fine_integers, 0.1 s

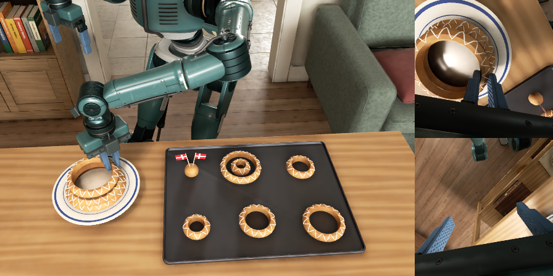R 318 -152 239, 0 0 -100, 0 100 0, 110. L 530 154 104, 0 0 -100, -94 34 0, 15. Base. Camera 904 663 802, -59 -36 -72, -52 86 0
31750,-15203,23949,-1,-31414,-4,11000,52975,15437,10361,-18003,25677,2,1472,0,0,0

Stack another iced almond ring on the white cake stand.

31745,-15201,23953,1,-31415,-3,11000,52837,15471,9462,-18002,25670,-10,1038,1,-3,0
